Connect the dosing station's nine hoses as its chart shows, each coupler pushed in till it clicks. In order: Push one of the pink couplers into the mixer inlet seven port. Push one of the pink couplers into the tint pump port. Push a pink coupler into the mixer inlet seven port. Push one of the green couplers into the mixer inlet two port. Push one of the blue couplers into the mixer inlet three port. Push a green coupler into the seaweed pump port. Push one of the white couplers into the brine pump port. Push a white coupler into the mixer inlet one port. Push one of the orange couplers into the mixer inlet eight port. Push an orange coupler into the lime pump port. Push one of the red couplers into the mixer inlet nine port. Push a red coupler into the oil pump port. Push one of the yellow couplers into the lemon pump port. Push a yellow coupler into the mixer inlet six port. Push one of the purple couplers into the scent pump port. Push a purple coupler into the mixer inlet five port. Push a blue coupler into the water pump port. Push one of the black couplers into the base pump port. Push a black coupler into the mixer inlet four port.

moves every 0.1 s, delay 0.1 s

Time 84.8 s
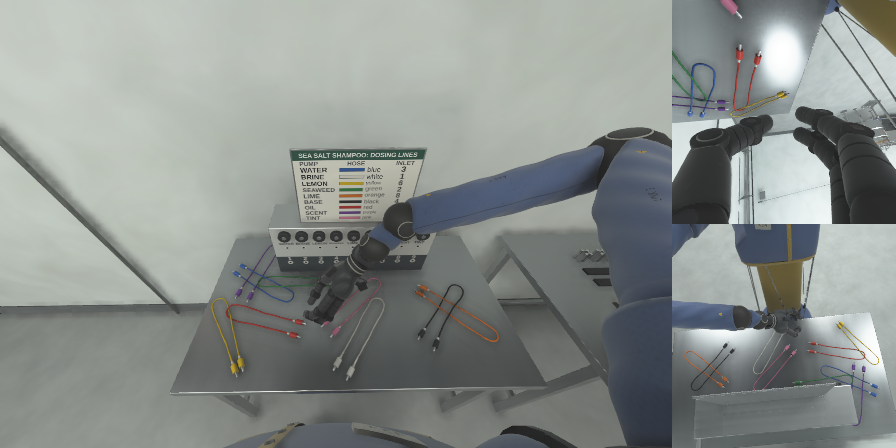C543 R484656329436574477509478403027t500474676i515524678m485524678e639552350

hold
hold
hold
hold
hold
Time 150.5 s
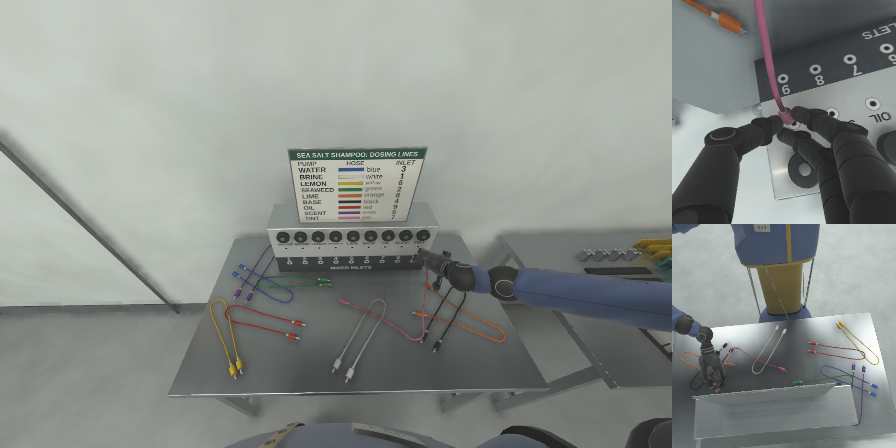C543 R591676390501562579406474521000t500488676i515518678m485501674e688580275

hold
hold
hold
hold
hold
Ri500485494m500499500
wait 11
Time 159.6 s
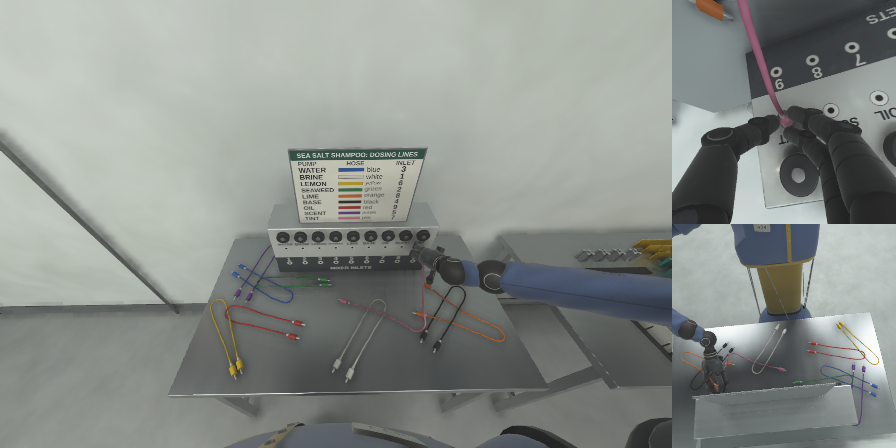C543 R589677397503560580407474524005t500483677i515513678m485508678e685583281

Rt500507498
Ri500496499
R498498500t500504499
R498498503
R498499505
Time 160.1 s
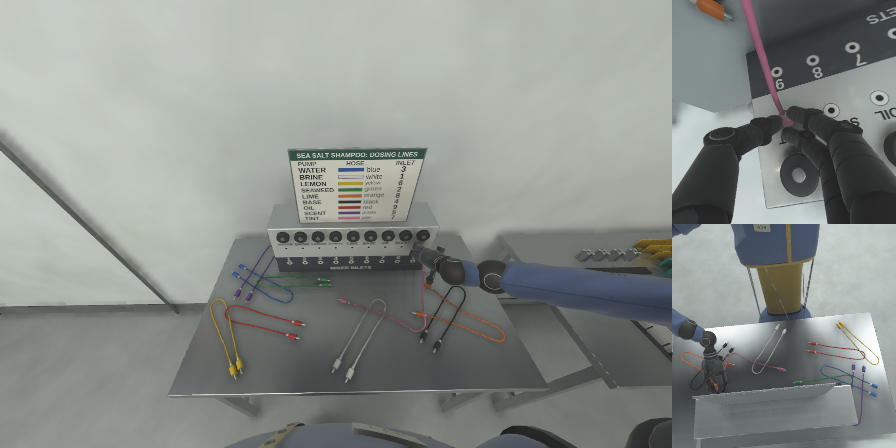C543 R589677397503561580407474524001t500487676i515512678m485508676e685583282

R499499506i500496499
R499499508
R499498509
R498498511
R498499511
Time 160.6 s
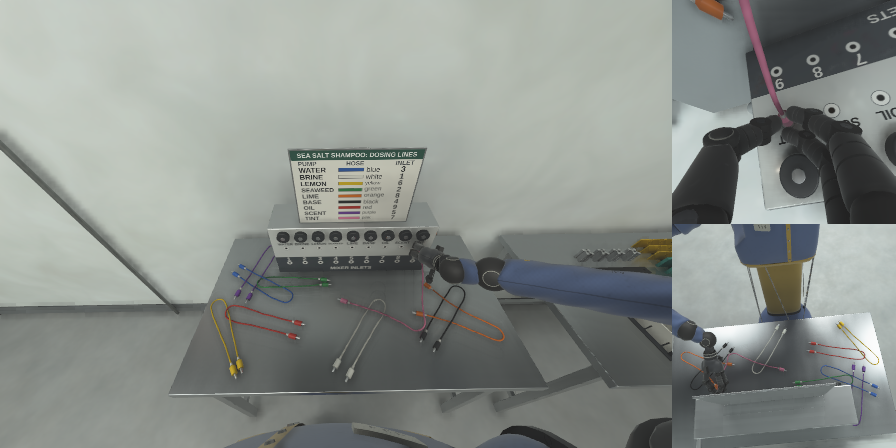C543 R589677399503561579407474524001t500486676i515512678m485508676e685583283

R498499509
hold
R499499509
hold
hold
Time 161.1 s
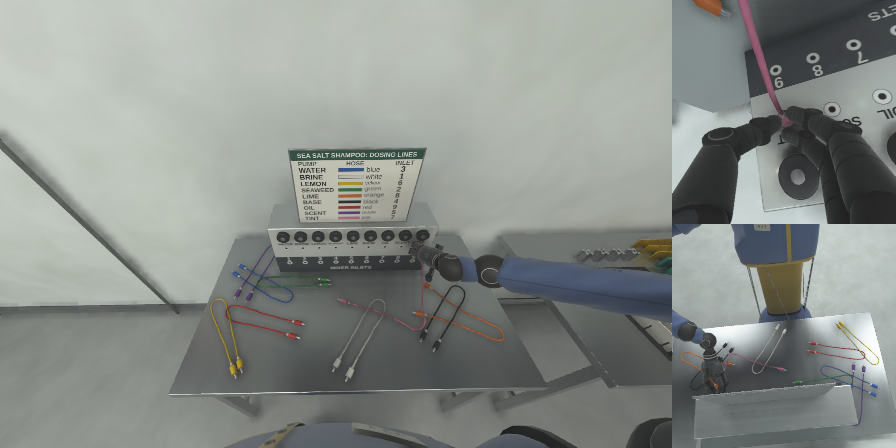C543 R589677400503561579406474524001t500486676i515512677m485508676e685583284

R498499506t500502499i500498499
R498499503t500501500i500499500
R498499501t500499500i500502500m500502500
R499499500t500497500i500503500m500503500
R498499499t500496500i500505500m500505500
R498498497t500491501i500510501m500511501
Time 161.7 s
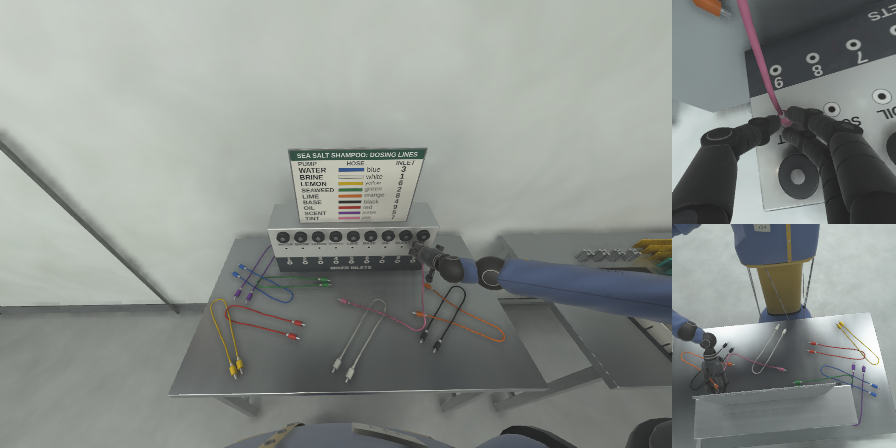C543 R589677399503561579407474524003t500484676i515512677m485509676e685583282

R498497493t500488501i500513501m500513501e502496497
R499496489t500491501i500509501m500511501
R500494485t500497500i500504500
R499491480501499500500t500501500
R496484475501494500500
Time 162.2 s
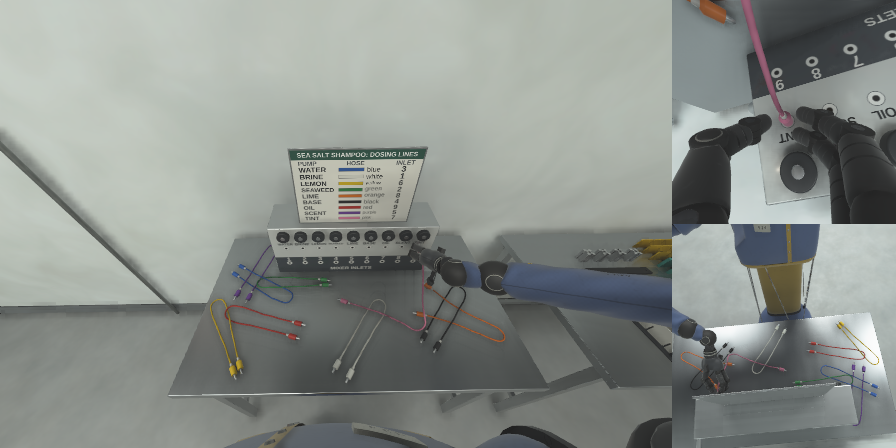C543 R589676394503561580407474524029t500472677i515525678m485523678e686582280

R491478472500489500500
R483480476500485500500
R474488482500482500500
R468494488500481500500
R465498491500481500500t500504500i500497500m500497500
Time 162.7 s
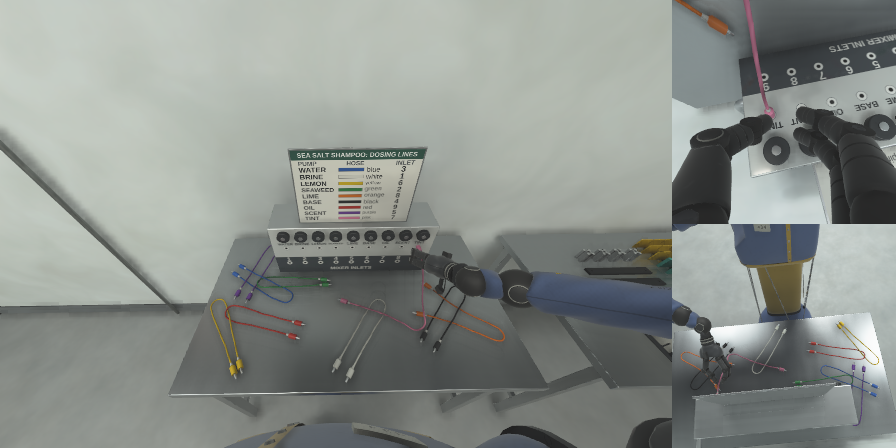C543 R580667382484560578403474500028t500474677i515525678m485524678e691575269

R463501491500480500500t500505500i500496500m500496500e499498504
R462504490500480501500t500505500e498498508
R461507490500481501500t500505500i500496500m500496500e497502511
R459510489499481500500t500505500i500496500m500496500e495508514
R458513490499481500500t500505500i500496500m500496500e492510519
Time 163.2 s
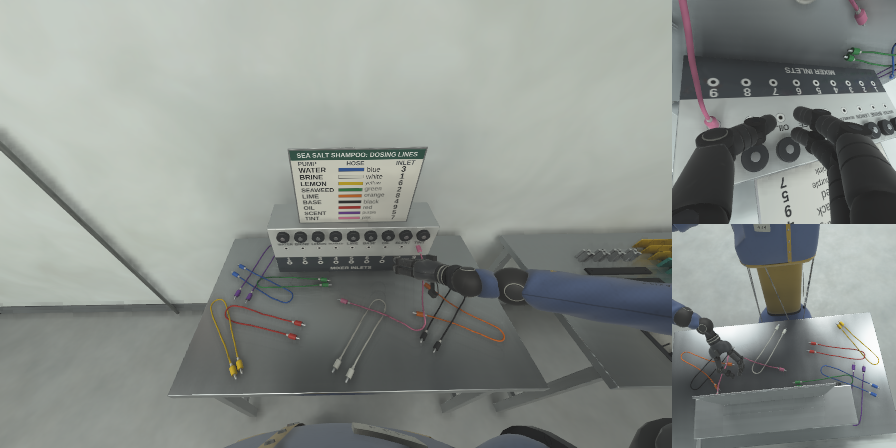C543 R562669377460560570408474470018t500479677i515521678m485520678e689576273

R457516490500481500500t500505500i500496500m500496500
R456518490500481500500t500505500i500496500m500496500
R456521489500481500500t500505500i500496500m500496500
R457523489500481501500t500505500i500496500m500496500
R458526489499481500500t500505500i500496500m500496500e481517531
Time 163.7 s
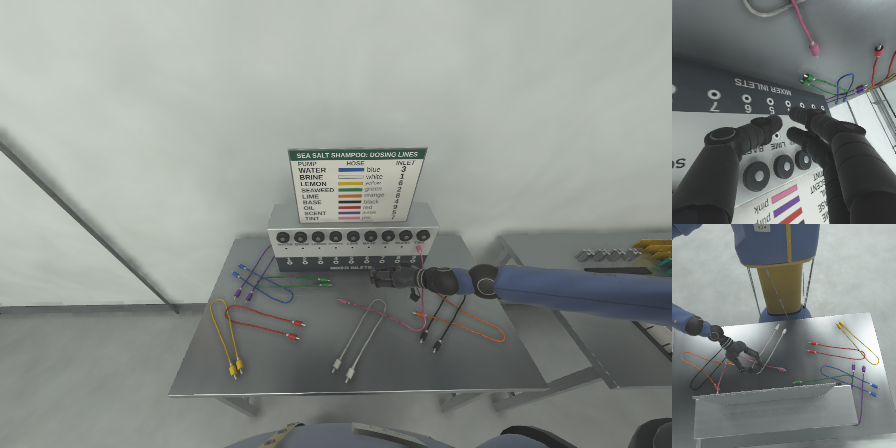C543 R538679372439560552424474440004t500487677i515515678m485514678e683585287

R460528490499482500500i500496500m500496500e478517533
R461530491500482500500i500496500m500496500e476517533
R465532492500482500500i500496500m500496500e475517532
R470532493500482500500t500503499i500499500m500499500
R482527496500486500500t500510495i500493497m500493497
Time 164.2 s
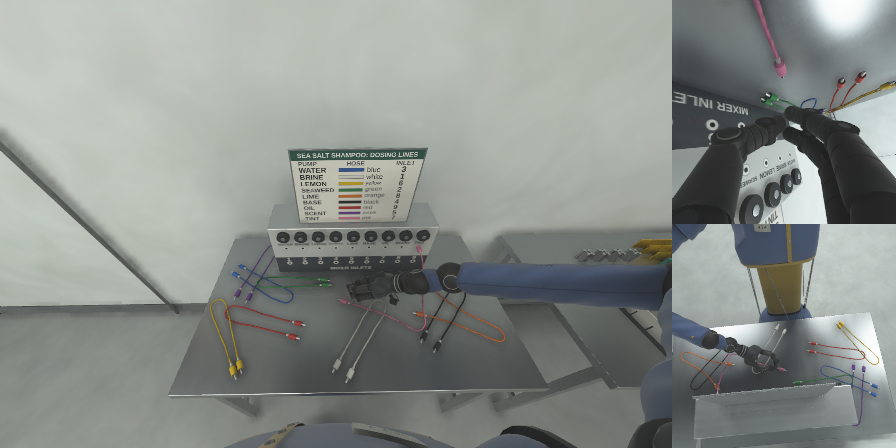C543 R515697366424560525452474417000t500492677i515509678m485508678e668597308

R493519498500490499500t500514493i500490495m500490495
R499509498500495499500t500505496i500496497m500496497
Rt500490500i500508500m500508500
R499499498t500481501i500516501m500516501
Rt500481502i500516502m500516502
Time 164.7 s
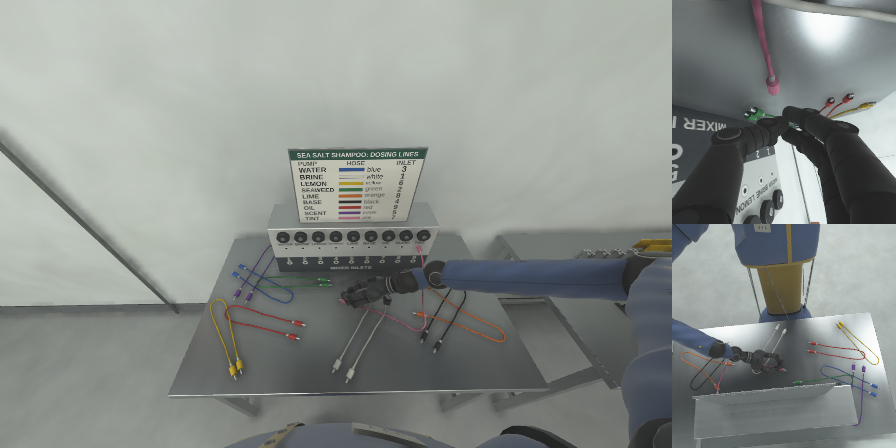C543 R512705365421560516462474411000t500494674i515508676m485508676e665599311

Rt500488502
hold
hold
R499499499
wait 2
R499505500500499500500i500499500
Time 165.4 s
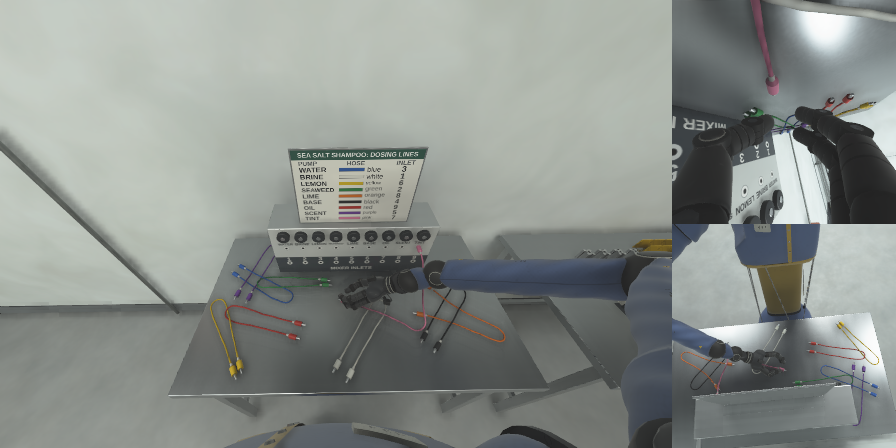C543 R512705366422560516462474411025t500475677i515523678m485523678e665599311

R499512501499499499500
R499517501
R500518501500499498500
R500517501e494505505
R499514500e495504504
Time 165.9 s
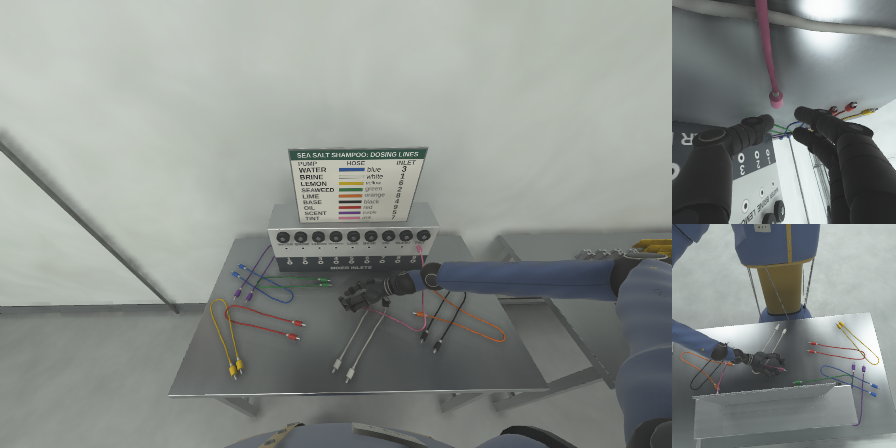C543 R512712366422561514463474411025t500475677i515523678m485523678e662602313

R499509499
R500505499
R499502499
R499500499
hold
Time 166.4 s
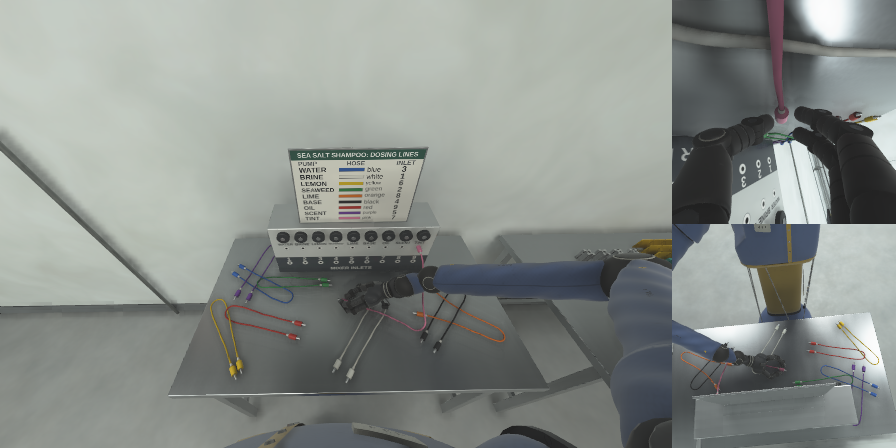C543 R512717366423562514463474411025t500475677i515523678m485523678e660604314

hold
R499500499
R499502499
R500503499
R500503500
hold
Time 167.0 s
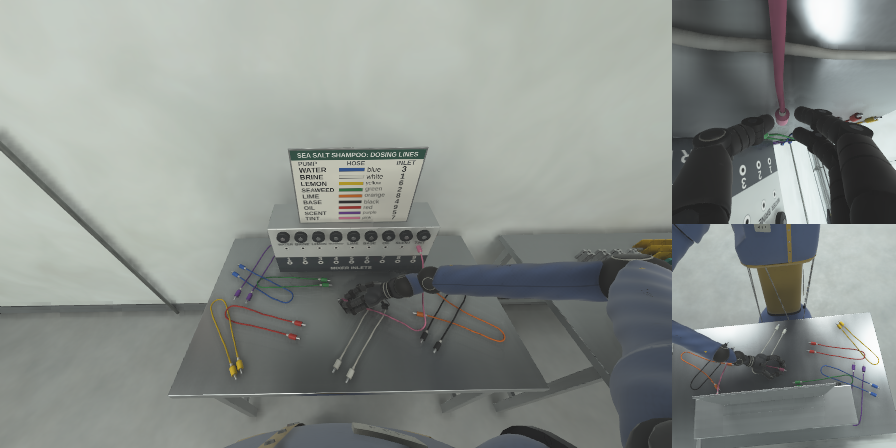C543 R512718367422562514463474411024t500476677i515523678m485523678e660604314

R500502498499500500500
hold
Rt500498501
Rt500497501
hold
Rt500502501i500496500m500496500
Rt500504500m500495500
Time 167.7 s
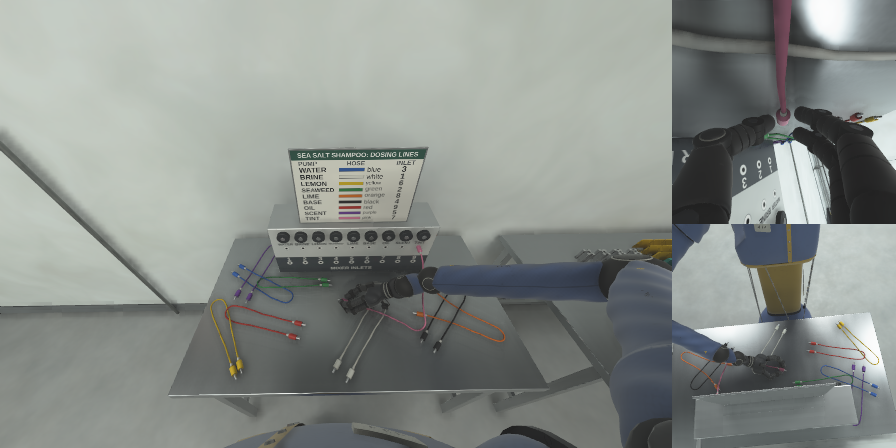C543 R512718367422561514464474411023t500477676i515522678m485523678e660604314

Rt500504500i500495500m500495500
Rt500505500i500495500m500495500
Rt500504500m500495500
Rt500504500i500495500m500495500
Rt500499500i500501500m500495500
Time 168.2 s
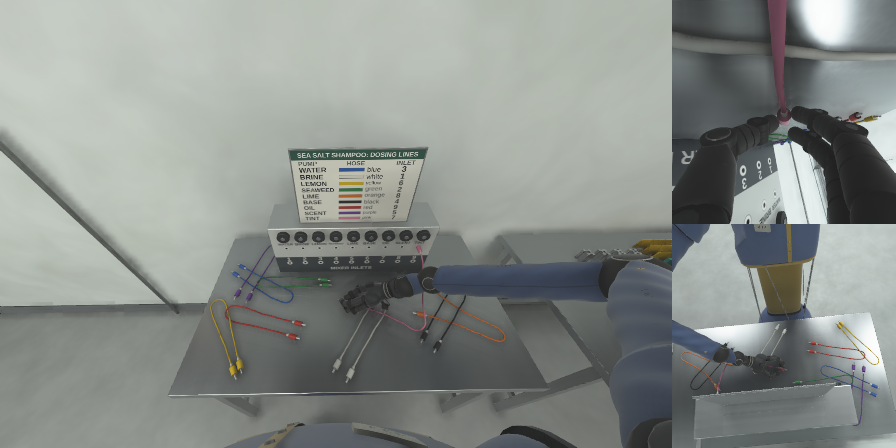C543 R512718367422561513464473411012t500482677i515518678m485516678e660604314

Rm500495500
Rm500495500
Rm500495500
Rt500510496i500493498m500494497
Rt500520492i500485495m500488494
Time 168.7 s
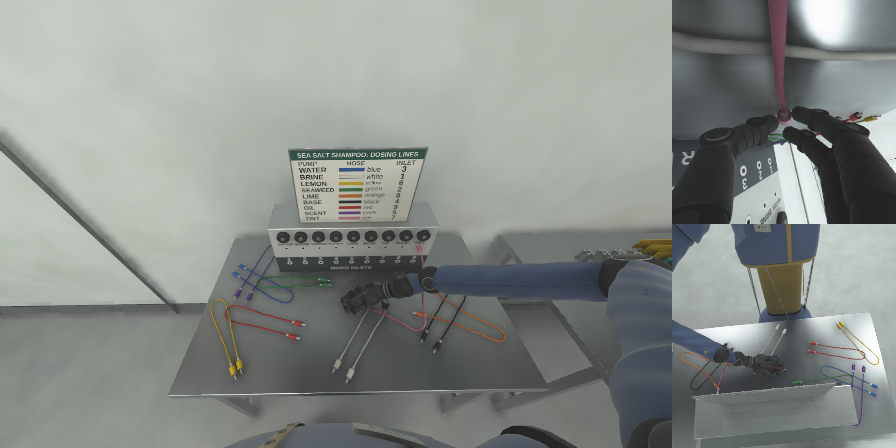C543 R512718367422561513464473411009t500482677i515519678m485508678e660604314

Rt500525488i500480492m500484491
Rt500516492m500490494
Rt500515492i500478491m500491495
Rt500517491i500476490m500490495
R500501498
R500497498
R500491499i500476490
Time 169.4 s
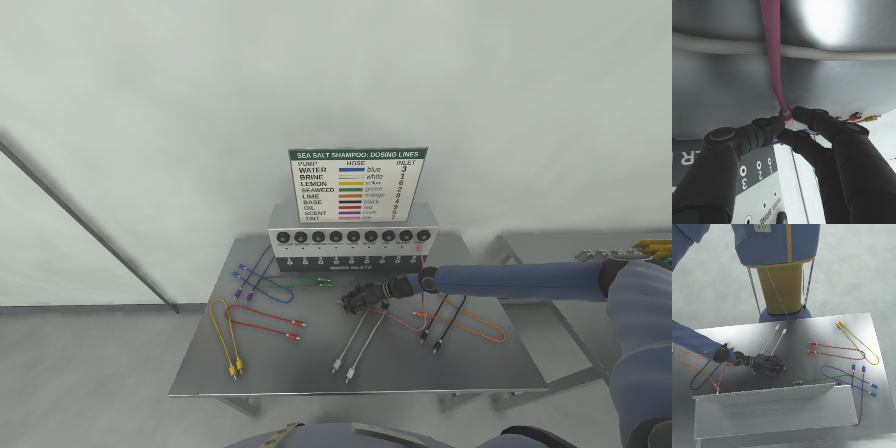C543 R512718367422561513464473411000t500490674i515519678m485500674e660604314

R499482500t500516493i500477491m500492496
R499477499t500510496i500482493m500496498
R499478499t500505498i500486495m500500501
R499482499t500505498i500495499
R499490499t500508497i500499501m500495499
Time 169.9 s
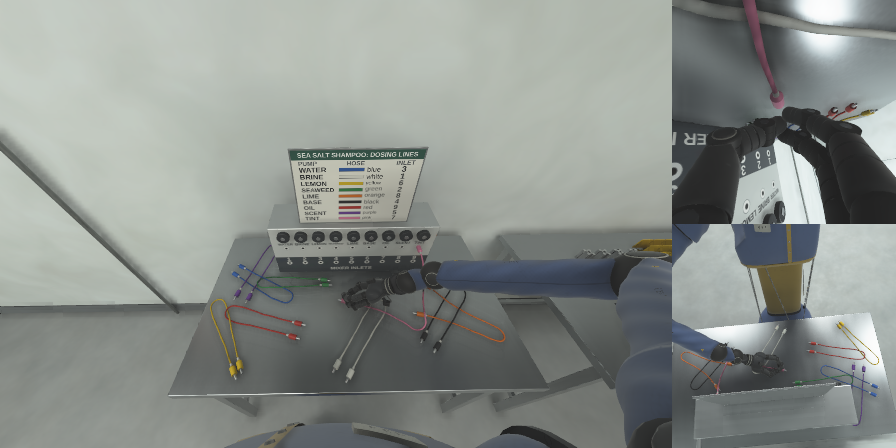C543 R513710366422562514463474411000t500492673i515505673m485502675e663600313

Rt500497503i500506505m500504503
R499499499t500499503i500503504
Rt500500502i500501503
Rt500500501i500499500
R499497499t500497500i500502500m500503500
